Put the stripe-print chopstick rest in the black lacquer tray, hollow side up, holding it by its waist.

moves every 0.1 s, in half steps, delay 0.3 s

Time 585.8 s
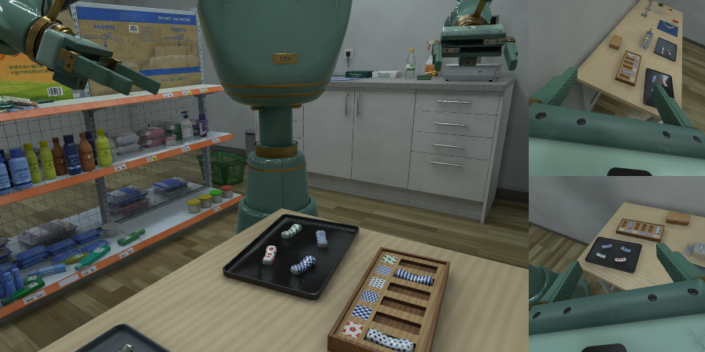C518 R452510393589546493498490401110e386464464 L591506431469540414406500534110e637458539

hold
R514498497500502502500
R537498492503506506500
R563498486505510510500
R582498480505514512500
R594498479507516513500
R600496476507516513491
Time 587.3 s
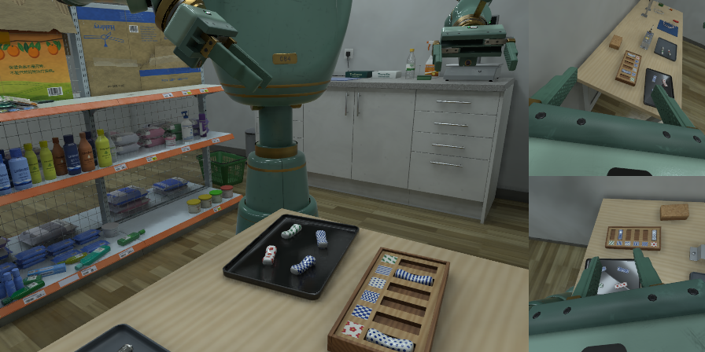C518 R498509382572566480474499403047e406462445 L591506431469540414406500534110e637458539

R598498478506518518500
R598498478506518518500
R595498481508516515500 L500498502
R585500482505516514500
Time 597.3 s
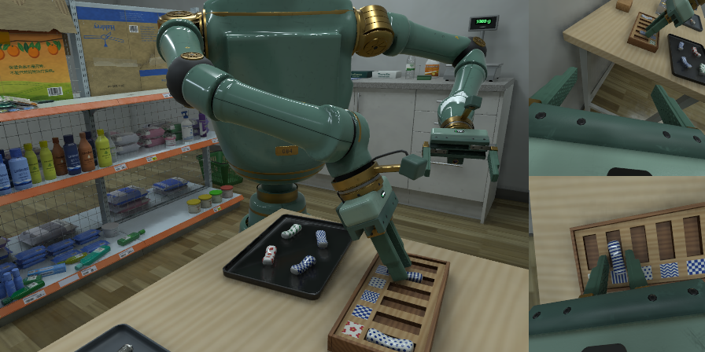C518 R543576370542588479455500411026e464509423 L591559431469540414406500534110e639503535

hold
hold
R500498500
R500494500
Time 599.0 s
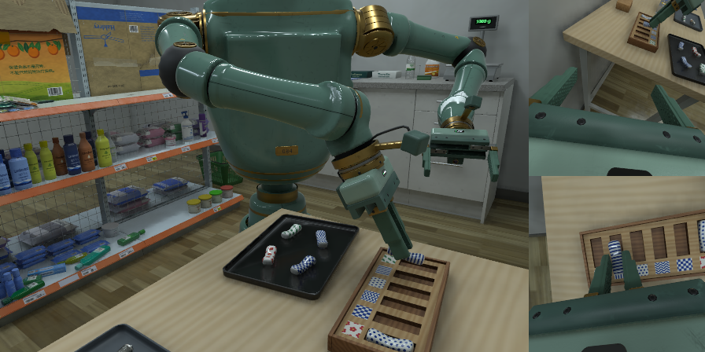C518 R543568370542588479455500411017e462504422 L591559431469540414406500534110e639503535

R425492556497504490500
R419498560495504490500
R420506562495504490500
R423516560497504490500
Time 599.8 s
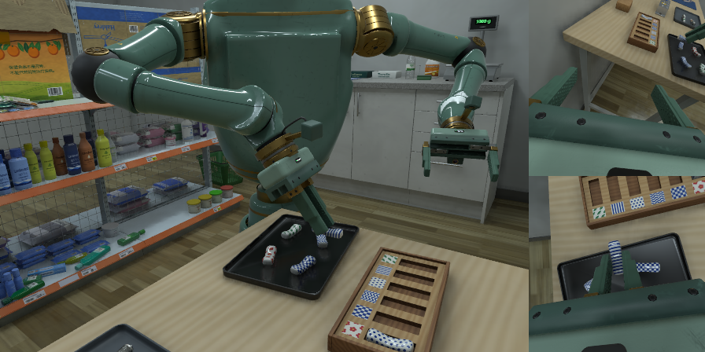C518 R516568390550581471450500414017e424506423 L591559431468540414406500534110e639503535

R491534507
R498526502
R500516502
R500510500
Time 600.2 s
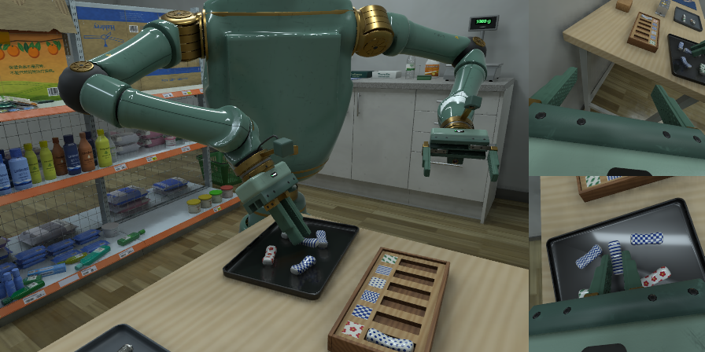C518 R509576396552580470449500414017e414511429 L591559431469540414406500534110e639503535

R500506500
R498506500
hold
hold
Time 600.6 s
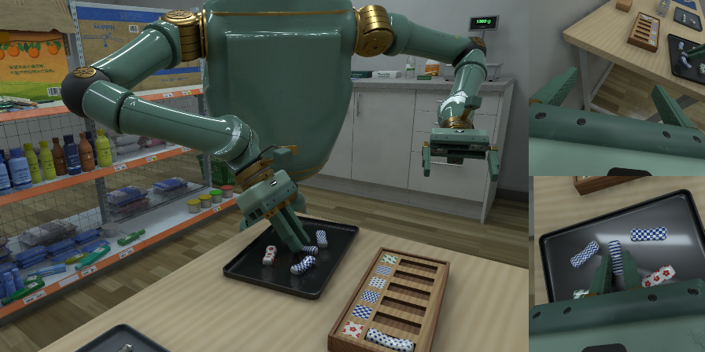C518 R509579396552580469449500414017e414514430 L591558431469540414406500534110e639503535

R498506500500500502510
R498506500500500502508
hold
hold
R498498500
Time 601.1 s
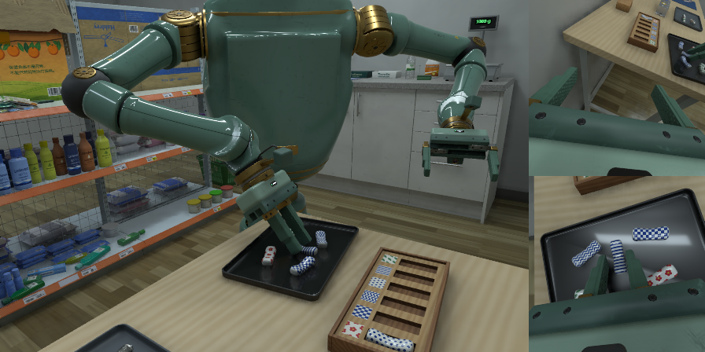C518 R509579396552580469450500414026e414514430 L591558431469540414406500534110e639503535

R496484502
R492464505500500500512
R485446510
R475438514500500500540
R466434519500500500540e461454508
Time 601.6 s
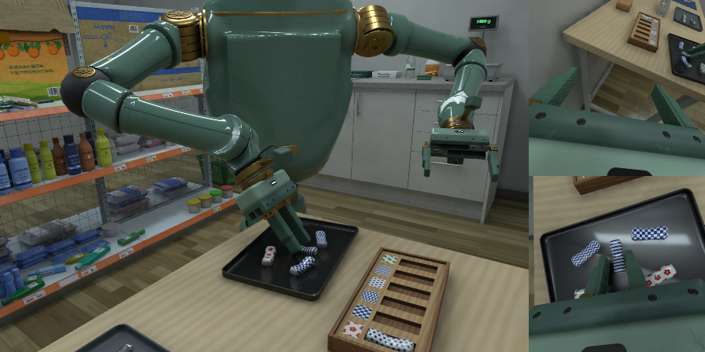C518 R509578396552580469449500414025e414513430 L591559431469540414406500534110e639503535

R464440522500500500540
R468450519500500500533
R477468514
R491484507
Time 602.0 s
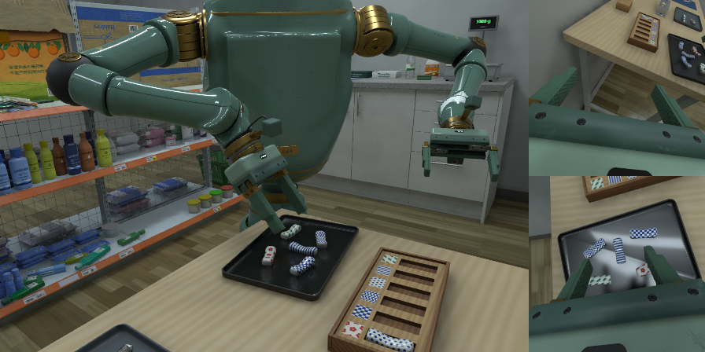C518 R504565399552580469449500414077e407506431 L591559431469540414406500534110e639503535

hold
R500500500
hold
hold
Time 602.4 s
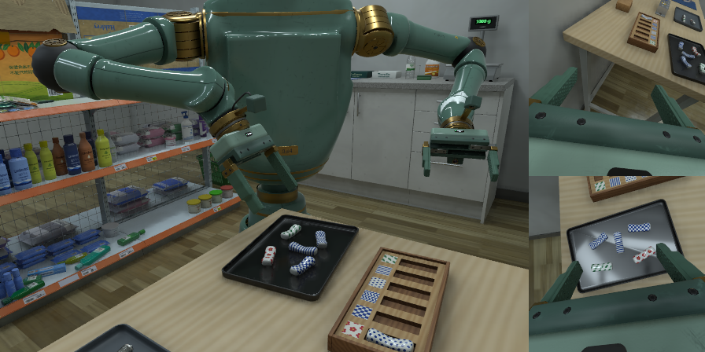C518 R499558401552579469449500414110e402501433 L591558431469540414406500534110e639503535

hold
hold
hold
hold
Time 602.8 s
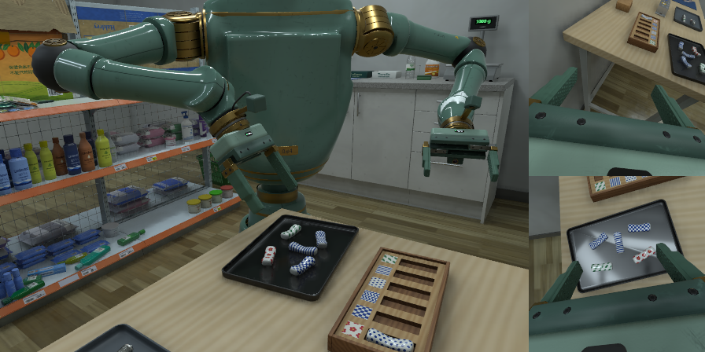C518 R499558401552580469449500414110e402501433 L591558431469540414406500534110e639503535

hold
hold
hold
hold
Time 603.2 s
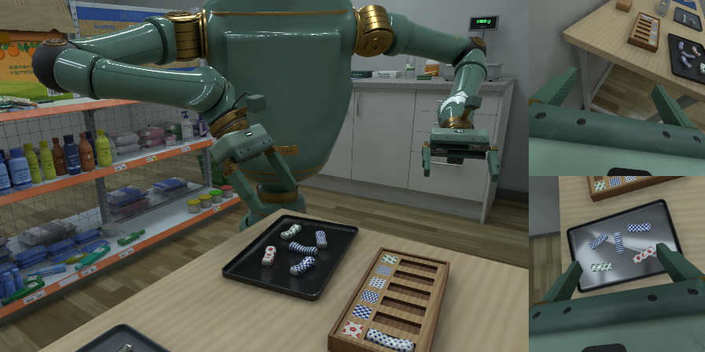C518 R499558401552580469449500414110e402501433 L591559431469540414406500534110e639503535

done
